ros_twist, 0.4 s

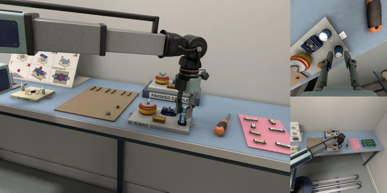R 704 388 65, 1 0 -100, 84 -54 0, 34. Base. Camera 734 -294 388, -23 90 -38, 96 27 6

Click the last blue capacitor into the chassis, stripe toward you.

twist: {linear: {x: -0.001, y: 0.000, z: -0.008}, angular: {x: 0.00, y: 0.00, z: 0.00}}
gripper: {position: 0.034}
cmd_vel: {linear: {x: 0.000, y: 0.000}, angular: {z: 0.000}}
